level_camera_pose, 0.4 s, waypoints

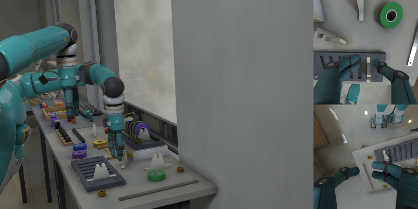R -259 224 1063, 0 100 0, -15 0 99, 25, tips 0 -22 130, 12 20 130, -12 20 130. L -158 398 1238, -1 100 3, 34 3 -94, 29, tips 0 24 146, 12 -22 147, -12 -22 147. Base. Camera 487, -1 18 98, 100 6 0
R435556516500600500485500599025t500500500i500500500m500500500 L461600560499600503534503406029t500500500i500500500m500500500 B500500500

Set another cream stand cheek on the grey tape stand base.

Ri500499500m500499500 L493600578499600501535501406030
